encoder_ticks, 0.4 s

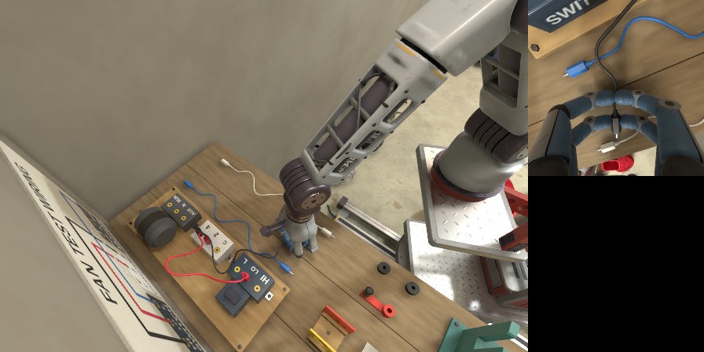R joints -33 34 111 0 33 83, 728 289 17, 3 2 -100, 64 -77 0, 0, tips 18 -8 130, 18 5 130, -18 12 129, -18 -13 129. Torso joints 395. Base. Camera 711 554 655, 18 -57 -80, -97 -24 -5
1671,2434,3314,2052,2419,2996,0,18,-8,130,18,5,130,-18,12,129,-18,-13,129,395,0,0,2048

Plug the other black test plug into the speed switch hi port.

1671,2430,3313,2052,2425,2996,0,18,-1,126,18,-7,123,-18,2,124,-18,-4,125,395,0,0,2048
